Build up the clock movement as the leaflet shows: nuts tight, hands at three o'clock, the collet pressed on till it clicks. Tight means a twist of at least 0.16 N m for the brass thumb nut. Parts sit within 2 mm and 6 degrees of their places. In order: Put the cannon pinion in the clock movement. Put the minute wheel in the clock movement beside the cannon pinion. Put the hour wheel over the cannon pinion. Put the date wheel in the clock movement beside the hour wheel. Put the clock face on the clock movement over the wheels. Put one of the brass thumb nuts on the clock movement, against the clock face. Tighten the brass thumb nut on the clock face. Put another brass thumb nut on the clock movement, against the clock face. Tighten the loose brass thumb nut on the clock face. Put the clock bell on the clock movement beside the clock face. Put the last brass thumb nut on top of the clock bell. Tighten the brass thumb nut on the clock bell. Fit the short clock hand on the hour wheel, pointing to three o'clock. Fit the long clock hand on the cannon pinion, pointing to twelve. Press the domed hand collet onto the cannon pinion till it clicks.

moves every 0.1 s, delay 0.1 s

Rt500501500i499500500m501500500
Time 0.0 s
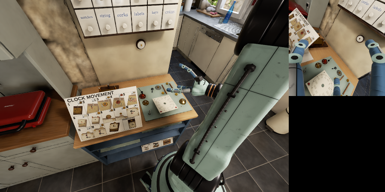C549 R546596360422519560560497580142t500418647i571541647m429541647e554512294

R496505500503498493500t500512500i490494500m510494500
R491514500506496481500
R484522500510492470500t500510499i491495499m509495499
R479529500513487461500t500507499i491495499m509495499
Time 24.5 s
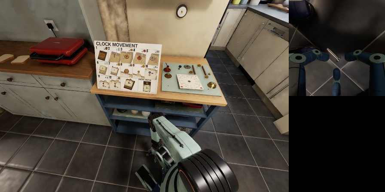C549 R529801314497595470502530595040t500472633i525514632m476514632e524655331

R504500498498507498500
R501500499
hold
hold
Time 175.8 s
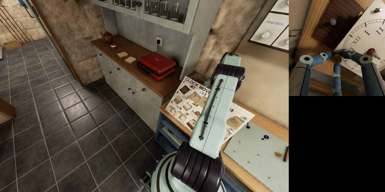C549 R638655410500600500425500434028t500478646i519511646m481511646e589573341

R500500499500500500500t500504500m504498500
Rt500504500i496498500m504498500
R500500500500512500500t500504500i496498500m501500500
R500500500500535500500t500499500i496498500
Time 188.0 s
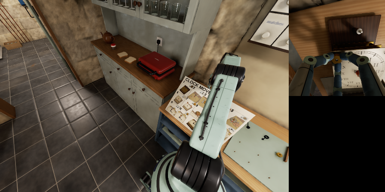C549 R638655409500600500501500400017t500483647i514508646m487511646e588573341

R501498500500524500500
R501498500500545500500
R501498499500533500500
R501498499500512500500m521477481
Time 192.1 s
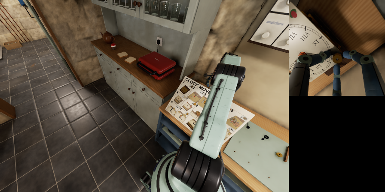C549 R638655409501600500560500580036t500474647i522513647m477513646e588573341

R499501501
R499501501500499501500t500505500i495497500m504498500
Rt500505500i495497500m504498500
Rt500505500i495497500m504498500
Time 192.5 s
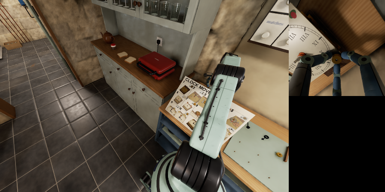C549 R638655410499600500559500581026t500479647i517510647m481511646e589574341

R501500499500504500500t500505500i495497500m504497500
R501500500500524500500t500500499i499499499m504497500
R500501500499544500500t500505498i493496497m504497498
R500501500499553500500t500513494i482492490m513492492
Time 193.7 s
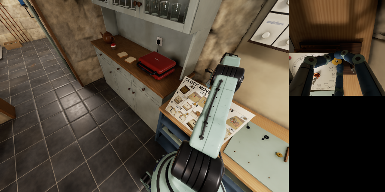C549 R638655410499600500600501509016t500485645i512495643m489516645e589574341

R501499498499541500500
R501499498500531499500t500520489i477503489m514468483
R501499498500512499500i477505490m513467483
R501499498500502500500
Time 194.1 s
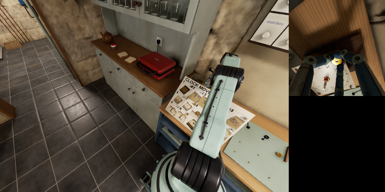C549 R638655410500600500595500467016t500486645i513493643m487513645e589574341

Ri476507490
R502499499500504500500
R501499499500524500500i475508490m517471482
R501499499500542499500
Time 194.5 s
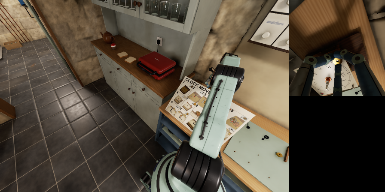C549 R638655410499600500592501460016t500486645i513493643m486512646e589574341

R502499499500531499500i475510490m517470481
R504499498500512500500i474508489m522483483
Ri477498486m519503492
R504499495500501500500
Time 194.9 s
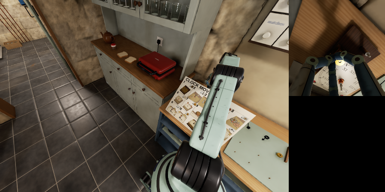C549 R637655410499600500572501430006t500490644i510495642m490492639e589574341

Rt500494503i497509504m500513507
hold
Rt500489502i508514504m491514506
Rt500487501i514518502m484519505
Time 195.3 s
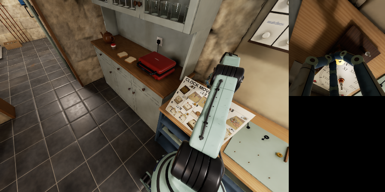C549 R638655411499600501571501430009t500486646i511495645m490494642e589574341

Ri516521502m481522505
Ri513520501m483521503
Ri505510500m495510501
Ri499501500m501502500
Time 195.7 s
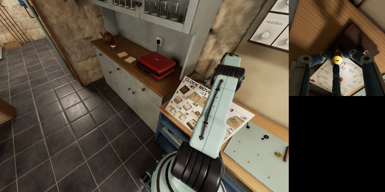C549 R638655410499600500571501430043t500474647i526516646m472516647e589574341

Ri496496501m505497500
Rm505495500
hold
hold
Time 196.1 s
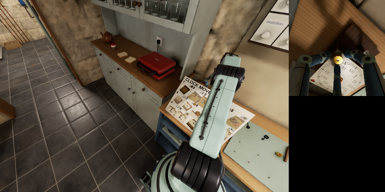C549 R638655410499600500571501430038t500474647i524514647m476514647e589574341

hold
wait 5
R502501499
R503501498
R502501498500500499500
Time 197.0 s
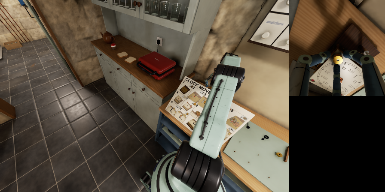C549 R639655410499600500571501430036t500474647i523513647m477512647e589574341

Rm500501500
hold
hold
Rt500505500i495497499m504499500
hold
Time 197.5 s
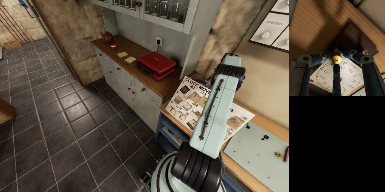C549 R639655409500600500571500430035t500474647i523513647m478512646e589573341

Rt500505500i495497500m504498500
Rt500505500i496498500m504498500
Rt500505500i496498500m504498500
Rt500500499i500500499
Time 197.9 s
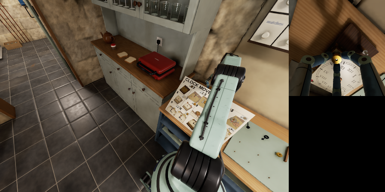C549 R639655409500600500571500430025t500480647i518511647m482510646e589573341

Rt500499499i500500499m504498500
Rm504498500
Rm502499500
Rt500509497i489494496m509495495
Rt500517493i480488489m519489488
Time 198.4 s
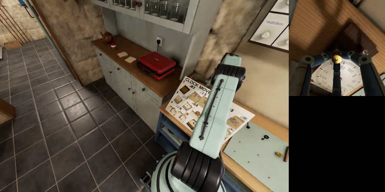C549 R639655409500600500571500430023t500479646i518510646m485509647e589573341

Rt500519490i478487486m523487484
Rt500514493i483490490m518490488
Rt500516492i481489488m520488487
Rt500518491i478488486m522487485
Rt500520489i476487484m525486482
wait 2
R501499500500519500500
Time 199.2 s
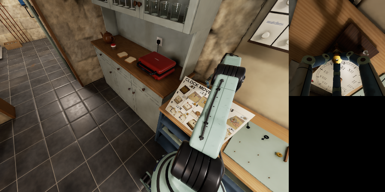C549 R639655409500600500572500430018t500482645i515509645m487508645e589573341

R501499500499536500500
R501499500499527500500
R500499500500509500500i474491484m523482483
Ri473493484m521480483
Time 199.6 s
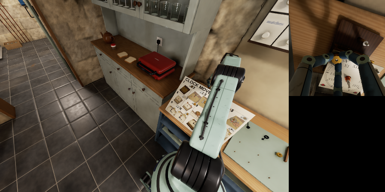C549 R639655409500600500543500410017t500483645i517505645m489511645e589574341

hold
Ri472495484
hold
Ri472495484m521479482
R501498500
Ri471496484m520478482
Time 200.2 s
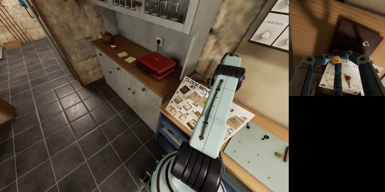C549 R639655409500600500544500410017t500483645i516506645m488510645e589574341

hold
hold
R500498500500512500500
R500498500500522500500t500519490m520478483
R500499500500516499500i478490486m520477482
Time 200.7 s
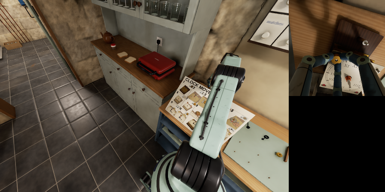C549 R639655409500600500533500406017t500482645i510512644m488510645e589574341

Ri480488486
R500499500500502500500
Rt500520489i481487486m519477482
hold
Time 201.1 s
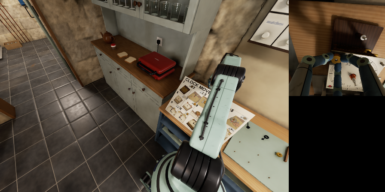C549 R639655409500600500524500403016t500482646i510512644m488510645e589573341

R500499501500504500500
R500499501500508500500
Ri482487487m519476482
hold
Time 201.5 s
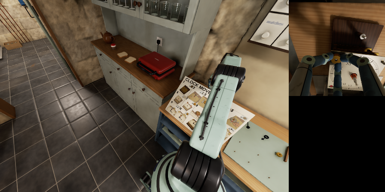C549 R639655409500600500518500402016t500482646i511511644m489510645e589573341

hold
Rt500511495i490494494m511490492
Rt500501500i499500500m500500501
Rt500498500i501501500m498501500
R501499501500501500500
R500500500
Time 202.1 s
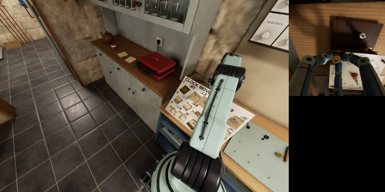C549 R639655409500600500517500402021t500480646i512512645m487513646e589574341

hold
R499500500500509500500
R500500500500523500500m500498500
R499500498499525500500m500498499
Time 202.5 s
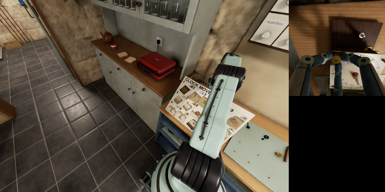C549 R639655409500600500507500400022t500479646i513512645m486512646e589573341

R498500495499513500500m500497499
R497500492500503500500
R497500490
R496501489t500505498m500501500
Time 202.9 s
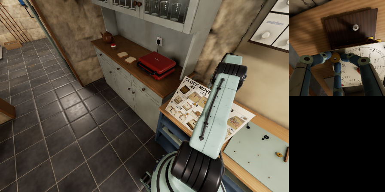C549 R638655407500600500489500401024t500473647i513512645m486510645e588568339

R497501489t500509497
R498501491t500513496
Rt500517495
Rt500520494
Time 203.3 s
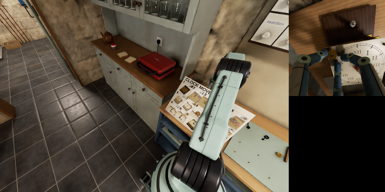C549 R637655405500600501489501401029t500467649i513512645m486511645e587565338

Rt500522493
Rt500524492
R500501492t500526491
R501501490t500527490
R502501488t500529488
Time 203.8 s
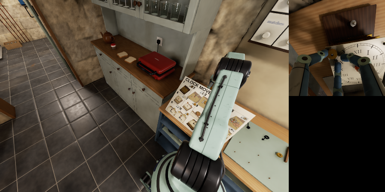C549 R637655404500600501489501401028t500469649i513512645m486511645e587565337

R502501487t500531487
R502501487t500532486
Rt500533485
Rt500533484
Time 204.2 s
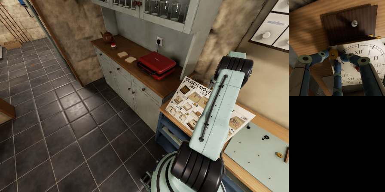C549 R637655403500600501490501401024t500474648i513512645m486511645e587563337

Rt500531484
Rt500529484
hold
Rt500524486i500498500
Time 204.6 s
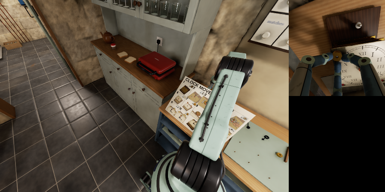C549 R637655402500600500489500401020t500483645i513514645m486511645e587563337

Rt500522486
Rt500521487i499496499
R504499495499506500500t500520488i499495499
R507499497499516500500t500519488
